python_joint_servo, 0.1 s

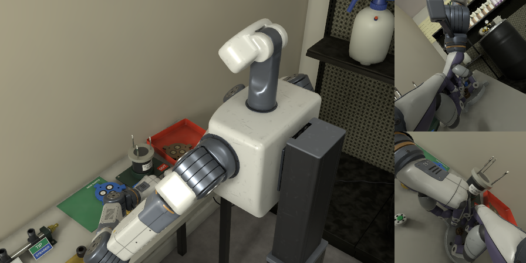R joints 56 20 -106 113 15 -94 114, 394 -18 12, 0 0 -100, 98 -18 0, 15, tips 17 26 107, 17 68 108, 6 43 74, -10 41 66, -22 39 59. L joints 30 37 -66 85 137 -48 -106, 405 10 26, -5 -65 -76, 6 75 -66, 0, tips 21 -44 80, 17 -47 124, 6 -44 74, -10 -40 66, -22 -39 59. Torso joints 766. Base. Camera -473 859 1227, 52 -60 -61, -76 -65 -1
right.servo_j([0.972, 0.348, -1.856, 1.968, 0.255, -1.649, 1.988])
right.gripper.move(0.015)
right.move_thumb(0.017, 0.026, 0.107)
right.move_index(0.017, 0.068, 0.108)
right.move_middle(0.006, 0.043, 0.074)
right.move_ring(-0.010, 0.041, 0.066)
right.move_little(-0.022, 0.039, 0.059)
left.servo_j([0.525, 0.648, -1.155, 1.478, 2.390, -0.834, -1.848])
left.gripper.move(0.000)
left.move_thumb(0.021, -0.044, 0.080)
left.move_index(0.017, -0.047, 0.124)
left.move_middle(0.006, -0.044, 0.074)
left.move_ring(-0.010, -0.040, 0.066)
left.move_little(-0.022, -0.039, 0.059)
torso.move(0.766)
base.move(0.000, 0.000, 0.000)

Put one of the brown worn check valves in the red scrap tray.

right.servo_j([0.967, 0.348, -1.858, 1.961, 0.249, -1.642, 1.989])
right.move_thumb(0.017, 0.026, 0.106)
right.move_middle(0.006, 0.043, 0.075)
left.servo_j([0.526, 0.649, -1.155, 1.479, 2.389, -0.833, -1.847])
left.move_index(0.017, -0.048, 0.124)
